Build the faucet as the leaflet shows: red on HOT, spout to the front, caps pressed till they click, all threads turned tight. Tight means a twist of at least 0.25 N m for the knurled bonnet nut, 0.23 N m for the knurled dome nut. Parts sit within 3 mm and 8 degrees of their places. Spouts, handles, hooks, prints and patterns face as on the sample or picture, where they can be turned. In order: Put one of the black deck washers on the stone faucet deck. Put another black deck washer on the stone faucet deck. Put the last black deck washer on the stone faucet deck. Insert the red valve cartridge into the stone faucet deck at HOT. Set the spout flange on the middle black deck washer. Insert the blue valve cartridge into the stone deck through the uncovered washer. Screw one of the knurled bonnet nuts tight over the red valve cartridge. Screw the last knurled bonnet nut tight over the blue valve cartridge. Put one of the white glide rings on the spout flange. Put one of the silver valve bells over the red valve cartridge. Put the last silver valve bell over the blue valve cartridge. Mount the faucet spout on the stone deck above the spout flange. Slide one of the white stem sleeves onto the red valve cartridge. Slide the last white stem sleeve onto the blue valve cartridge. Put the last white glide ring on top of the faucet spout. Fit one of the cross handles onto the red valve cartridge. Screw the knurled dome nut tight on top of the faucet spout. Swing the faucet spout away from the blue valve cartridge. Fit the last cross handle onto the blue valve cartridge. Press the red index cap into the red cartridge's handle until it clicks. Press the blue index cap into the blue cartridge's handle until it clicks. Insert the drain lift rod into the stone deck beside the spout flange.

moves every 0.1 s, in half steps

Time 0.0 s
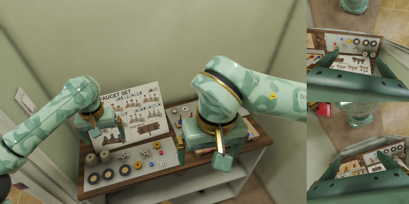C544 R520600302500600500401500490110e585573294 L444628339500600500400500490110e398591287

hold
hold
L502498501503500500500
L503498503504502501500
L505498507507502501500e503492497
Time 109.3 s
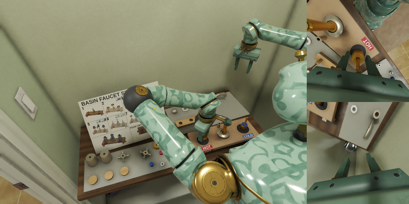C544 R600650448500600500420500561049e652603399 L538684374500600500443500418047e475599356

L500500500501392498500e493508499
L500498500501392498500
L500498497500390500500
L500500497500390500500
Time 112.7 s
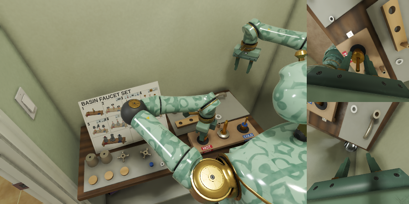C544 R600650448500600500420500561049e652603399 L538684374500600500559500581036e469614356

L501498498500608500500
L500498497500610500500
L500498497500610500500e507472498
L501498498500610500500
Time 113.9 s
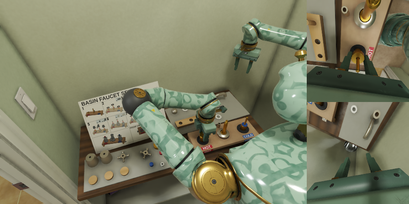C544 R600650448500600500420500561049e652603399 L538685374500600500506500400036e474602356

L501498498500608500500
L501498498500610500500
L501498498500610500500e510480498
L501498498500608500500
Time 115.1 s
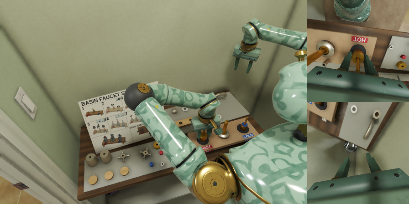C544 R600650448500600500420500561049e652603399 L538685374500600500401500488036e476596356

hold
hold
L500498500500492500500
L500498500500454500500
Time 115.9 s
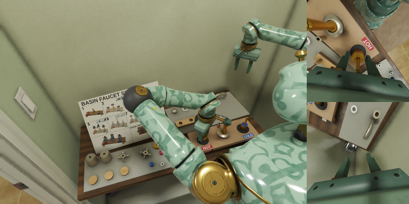C544 R600650448500600500420500561049e652603399 L538685374500600500443500418047e475599356

L501500498500392500500
L500498500500392500500
L500498500500390500500
L498500499500390500500
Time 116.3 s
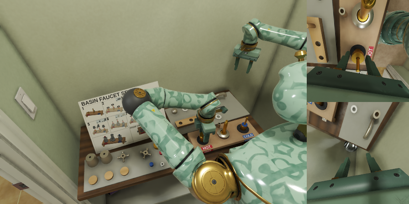C544 R600650448500600500420500561049e652603399 L538685374500600500521500402047e473602356

L500500497500392500500
L501500498500392500500
L500500500502390501500e496512502
L500500500502390501500
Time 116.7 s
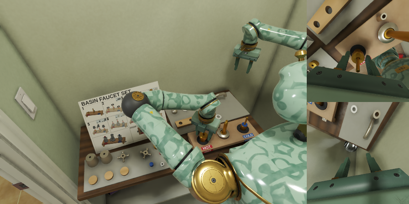C544 R600650448500600500420500561049e652603399 L538685374500600500586500449047e472606356

L501498498500392500500
L500500497500392500500
L498500499500392500500
L501500498500392500500e496516502
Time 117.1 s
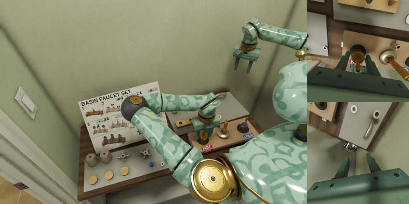C544 R600650448500600500420500561049e652603399 L538685374500600500596500527047e471610356

L501498498500390500500
L501500498500392500500
L498500499500392500500
L498500499500390500500
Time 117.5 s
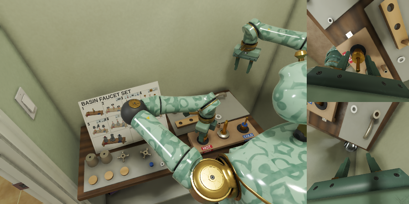C544 R600650448500600500420500561049e652603399 L538685374500600500546500589047e469615357

L501498498500390500500e497518500
L501498498500392500500
L501500498500400500500
L500500500500436500500
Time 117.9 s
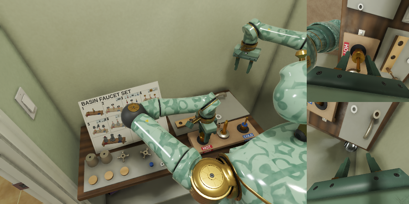C544 R600650448500600500420500561049e652603399 L538685374500600500473500596047e468619357

L500500500500476500500
hold
L500500497500502500476
hold
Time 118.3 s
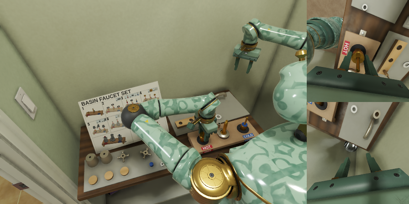C544 R600650448500600500420500561049e652603399 L538685374500600500469500595036e468620356

L500498497
hold
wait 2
L500498497500544500500
L500498497500590500500
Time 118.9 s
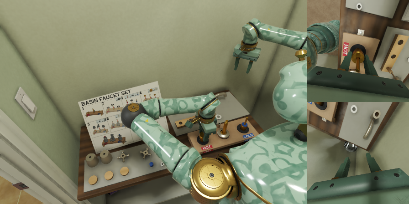C544 R600650448500600500420500561049e652603399 L538685374500600500481500598036e468620356

L500498497500608500500
L500498497500610500500e506468500
L500498497500610500500
L500498497502610501500
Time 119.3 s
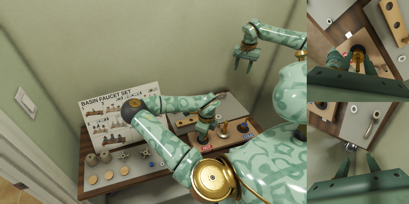C544 R600650448500600500420500561049e652603399 L538685374500600500558500582036e469614356

L500498497502612501500
L501498498500612500500
L501498498500610500500
L501498498500608500500
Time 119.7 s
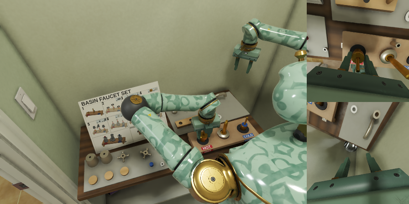C544 R600650448500600500420500561049e652603399 L538685374500600500600500503036e471610356

L501498498500608500500
L501498498500610500500e507472498
L501498498500610500500
L501498498500608500500
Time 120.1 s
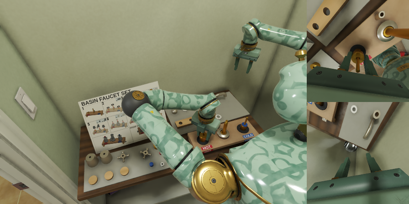C544 R600650448500600500420500561049e652603399 L538685374500600500571500429036e472605356

L501498498500608500500
L501498498500610500500
L501498498500610500500
L501498498500608500500
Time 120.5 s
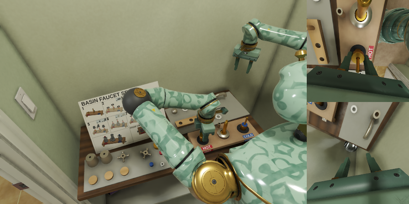C544 R600650448500600500420500561049e652603399 L538685374500600500497500400036e474602356

L501498498500608500500
L501498498500610500500e510480498
L501498498500610500500
L501498498500610500500
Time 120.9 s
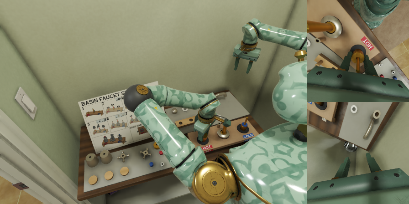C544 R600650448500600500420500561049e652603399 L538685374500600500432500427036e475598356

L501498498500608500500
L501498498500604500500
L501498498500568500500
L501498498500528500500
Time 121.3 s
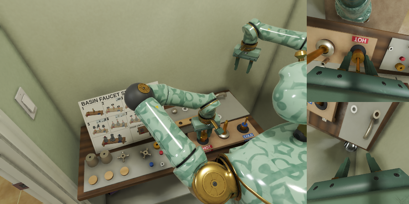C544 R600650448500600500420500561049e652603399 L538685374500600499401500485036e476597356

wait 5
L503496500
hold
hold
L503496500501548498500
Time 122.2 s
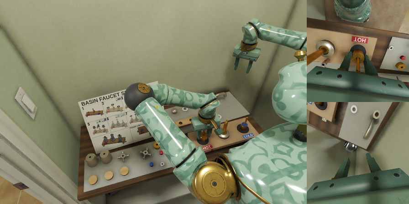C544 R600650448500600500420500561049e652603399 L538685374500600499401500489036e476597356

L503496500501586498500
L503498500500568500500
L503498500502528501500
hold
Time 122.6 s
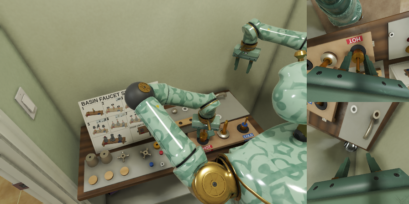C544 R600650448500600500420500561049e652603399 L538685374500600500403500525035e477596356

hold
L503498500500506500511
hold
hold
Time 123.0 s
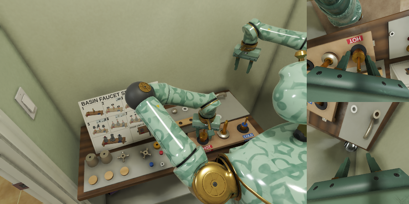C544 R601650448500600500420500561049e652603399 L539685374500600500404500527046e477596356

hold
L498500499500494500500
L498500499500460500500e500500500
L500498500500422500500
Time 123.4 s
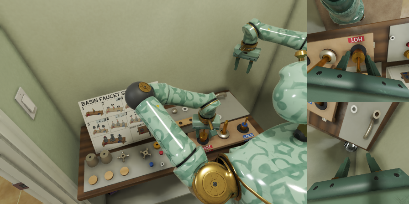C544 R600650448500600500420500561049e652603399 L538685374500600500400500507046e477596356

L501498498500404500500
L500500497500400500500
L498500499501400498500
L500500500500400500500e494508500
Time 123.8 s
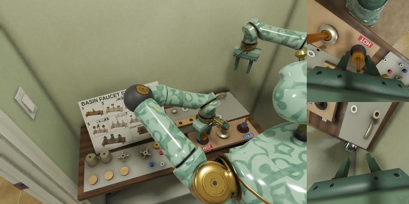C544 R600650448500600500420500561049e652603399 L538685374500600500422500437046e475598356

L501498498500400500500
L501498498500400500500
L500500497500400500500
L498500499500400500500
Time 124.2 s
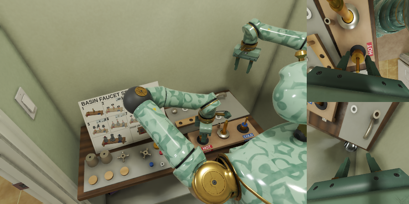C544 R600650448500600500420500561049e652603399 L538685374500600500486500401046e474600356

L500498500500402500500
L501500498500400500500
L501500498502400501500e496508502
L501500498500400500500
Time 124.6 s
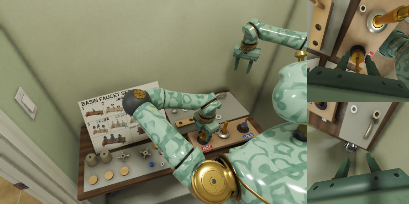C544 R600650448500600500420500561049e652603399 L538685374500600500557500418046e473603356

L500498500500400500500
L498496499500408500500
L500486497500442500500
L501468498
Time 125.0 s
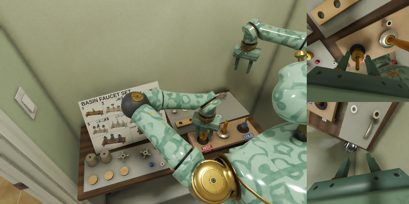C544 R600650448500600500420500561049e652603399 L538683374500600499591500459046e472606356

L500442500
L496422499500498500500
L477422499500494500500
L457436500500488500500
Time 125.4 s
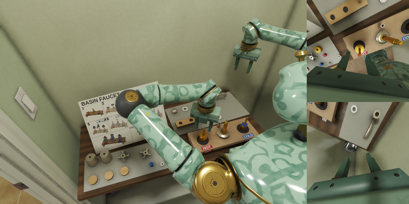C544 R601650448500600500420500561049e652603399 L536669374500600500592500461046e469599350

L428462504500480500500e452486437
L405486505500474500506
L394498503500470500500
L394506503499468502500
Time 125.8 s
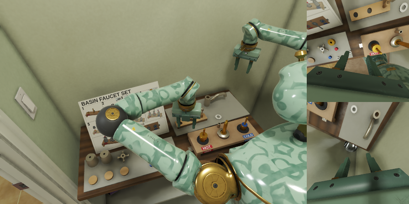C544 R600650448500600500420500561049e652603399 L515664375501600500598499481052e458599335

L401524504500468503500
L410544504500470503500
L416562502499470502500
L424576503499468502500
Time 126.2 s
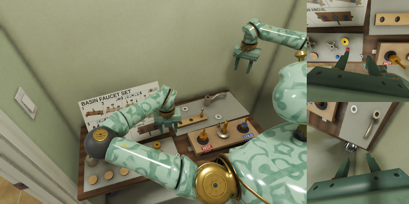C544 R600650448500600500420500561049e652603399 L498672375501600500600499501052e449608322

L429580502500470503500e482536471
L436574503500472503500
L452556501500480503500
L469538499502486501500
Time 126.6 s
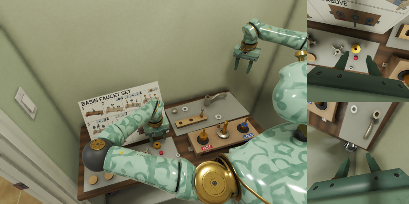C544 R600650448500600500420500561049e652603399 L484688376500600500598500522052e446615317

Re502500501 L484522500e495520493
L496514499e497516497
L500514500e500512503
L500516500
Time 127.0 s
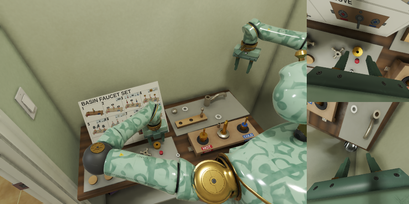C544 R600650448500600500420500561049e652603399 L483692376500600500597500524052e445618317

L500512500
L501508498
L501504498
L501502498
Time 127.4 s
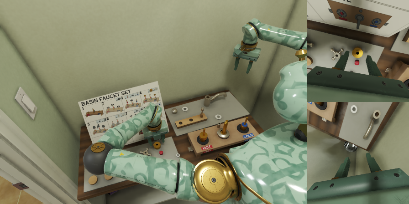C544 R600650448500600500420500561049e652603399 L483694376500600500597500524052e446619317

L501502498
hold
hold
hold
L498506499
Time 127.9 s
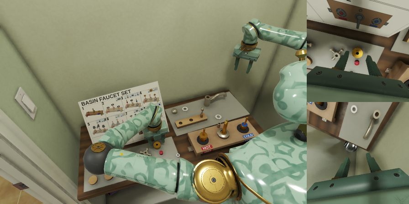C544 R600650448500600500420500561049e652603399 L483694376500600500597500524052e446619317

L498516499
L498526499
L500530500
L500524500
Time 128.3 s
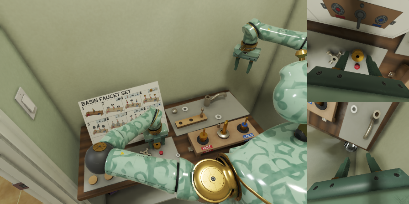C544 R600650448500600500420500561049e652603399 L483700376500600500597500524052e446621318

L498514499
hold
L501500498
L501498498500500500473
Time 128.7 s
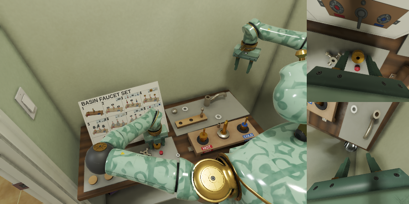C544 R600650448500600500420500561049e652603399 L483702376500600500597500524052e446622319

hold
L500500500
hold
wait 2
L500492500
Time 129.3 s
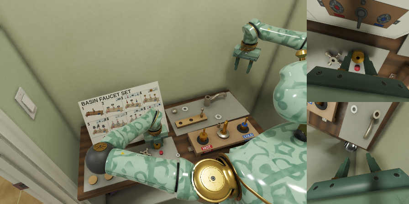C544 R600650448500600500420500561049e652603399 L483702376500600500597500524035e446622319

L500484500
L501480498
L504482498
L511480499500494500500
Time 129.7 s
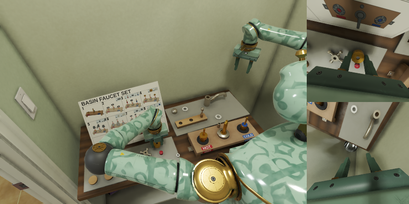C544 R600650448500600500420500561049e652603399 L483698376500600500597500524035e446621318

L523472501500490500500
L543456503500482500500
L560442504500474500500
L570432505500470500500
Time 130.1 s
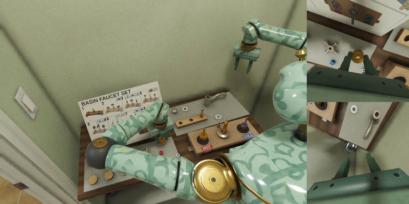C544 R600650448500600500420500561049e652603399 L492689377500600500593500537035e447618322

L574428506500470500500e522462545
L574426506498470499500e529460549
L575426505498468499500e533460550
L575426505498468499500e535462549
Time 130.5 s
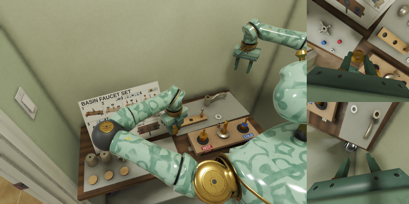C544 R600650448500600500420500561049e652603399 L507674378499600500582500557035e453609332

L575428505500468500500e539458547
L577430506501468498500
L580436506501468498500
L584450507498468499500
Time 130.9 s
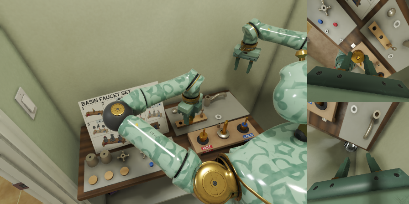C544 R600650448500600500420500561049e652603399 L524659380499600500566500576035e462600343

L590468506498468499500
L597484507501468498500
L603496507501468498500
L605500507500468497500
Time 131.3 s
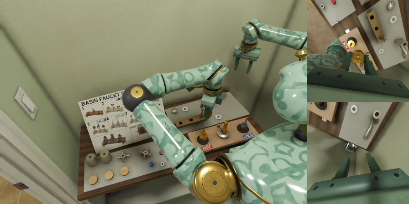C544 R600650448500600500420500561049e652603399 L545654382499600500545500589035e477597356

L604500508501468498500
L604500508501468498500e594494544
L604502508501468498500
L603506510501468498500
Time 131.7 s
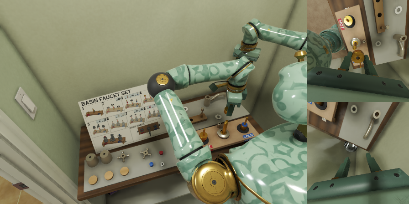C544 R600650448500600500420500561049e652604399 L567655384499600500523500597035e497596367

L601512508501468498500
L594520508501470498500
L584526507501472498500
L563524507501478498500
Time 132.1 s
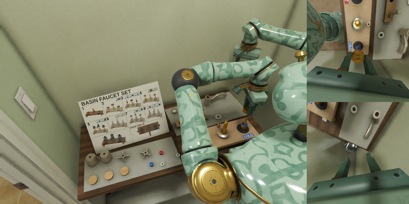C544 R600650448500600500420500561049e652603399 L588658385499600499500501600035e517599372

L540516506501486498500
L519512503
L504510501
L498512499
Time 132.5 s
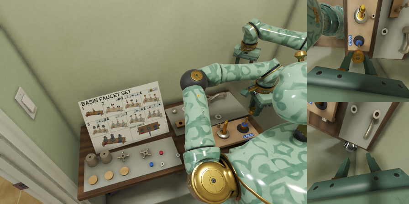C544 R600650448500600500420500561049e652603399 L593662386500600500494500600035e522601373

L498514499
L498512499
L500508500
hold
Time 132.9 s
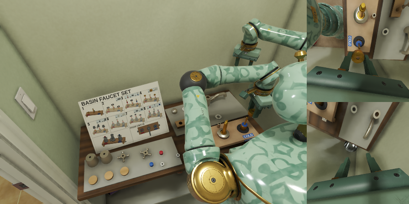C544 R600650448500600500420500561049e652603399 L593664386500600500494500600035e522603374

hold
hold
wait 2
L494502498500490500500
L489506498500480500500
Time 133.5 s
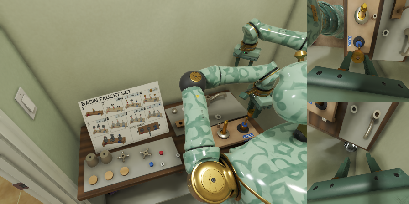C544 R601650448500600500420500561049e652603399 L593665386500600500489500599035e522603374

L484508497500472500500
L481510497500470500500
L484518497500476500500
L491524498500484500500
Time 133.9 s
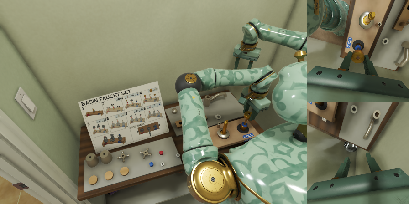C544 R600650448500600500420500561049e652603399 L589668386500600500470500595035e518605374

L497522497500492500500
L501516498
L503510500
L504508501
